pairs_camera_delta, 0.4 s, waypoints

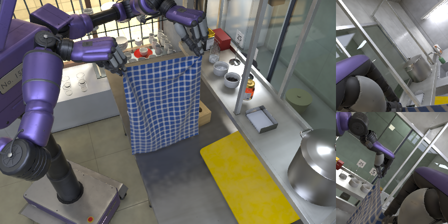R -205 -196 1284, 51 51 69, 84 -46 -28, 0, tips 25 61 218, 30 83 218, 11 79 110, -18 75 98, -39 74 89. L 155 -298 1369, 45 82 36, -64 1 77, 0, tips 28 -65 219, 29 -88 219, 11 -79 109, -18 -75 97, -39 -73 89. Camera 1476, -1 -69 -73

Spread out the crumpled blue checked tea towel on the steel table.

R: position x=+0 y=+0 z=+0 thumb thumb_x=+2 thumb_y=+15 thumb_z=-4 index index_x=+1 index_y=-7 index_z=-3 middle middle_x=+0 middle_y=+0 middle_z=+0 ring ring_x=+0 ring_y=+1 ring_z=+0 little little_x=+1 little_y=+0 little_z=+0 | L: position x=+0 y=+0 z=+0 thumb thumb_x=+0 thumb_y=-18 thumb_z=-5 index index_x=+1 index_y=+11 index_z=-4 middle middle_x=+0 middle_y=+0 middle_z=+0 ring ring_x=+0 ring_y=-1 ring_z=-1 little little_x=+1 little_y=+0 little_z=+1
